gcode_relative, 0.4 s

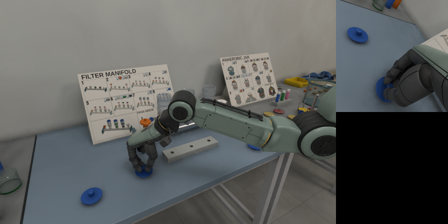R 657 265 29, 0 0 -100, 97 25 0, 6, tips 20 41 148, 31 66 150, 8 68 150, -13 49 78. Camera 293 628 473, 53 -73 -43, -81 -58 0

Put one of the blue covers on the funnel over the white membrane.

G91 G1 X0.7 Y-2.7 Z29.6 A0.0 B0.0 C0.0 S0.0
M100 (thumb) 0.0 1.2 -0.1
M100 (index) -0.4 -1.3 0.3
M100 (middle) -0.8 -2.0 -1.1
M100 (ring) 0.0 0.1 -2.7
